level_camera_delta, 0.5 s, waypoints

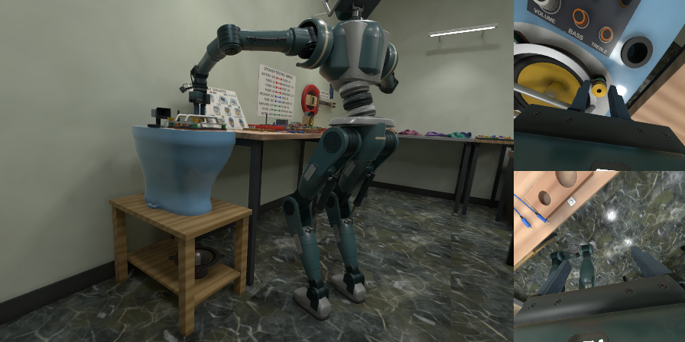R 485 -177 1612, 0 100 -1, 86 0 51, 110. L -269 -6 1237, 0 100 0, 36 0 93, 33. Base. Camera 846, 1 18 98, 100 -5 0

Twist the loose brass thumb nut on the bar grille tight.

R500500500500500500500 L500500500500511500467 B500500500
